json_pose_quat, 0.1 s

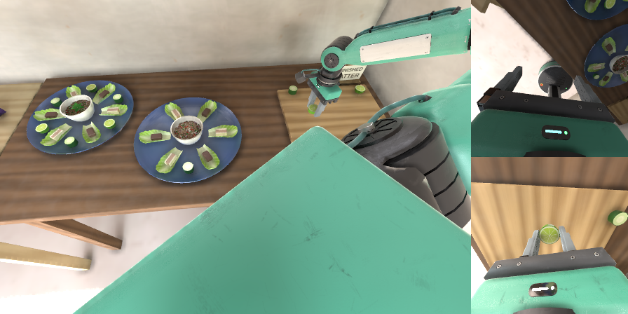R 343 -614 95, 0 -1 -100, 93 -37 1, 40. L 609 202 350, 0 0 -100, 0 -100 0, 110. Head -40 58. Camera 107 -46 642, 40 -34 -85, -64 -77 0
{"right": {"position": [0.343, -0.614, 0.095], "rotation": [0.003, 0.829, 0.560, 0.000], "gripper": 0.040}, "left": {"position": [0.609, 0.202, 0.350], "rotation": [0.001, -1.000, 0.000, 0.001], "gripper": 0.110}, "head": [-0.700, 1.011]}

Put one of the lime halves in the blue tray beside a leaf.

{"right": {"position": [0.396, -0.570, 0.094], "rotation": [0.003, 0.833, 0.553, 0.001], "gripper": 0.038}, "left": {"rotation": [0.000, -1.000, 0.000, 0.001]}}
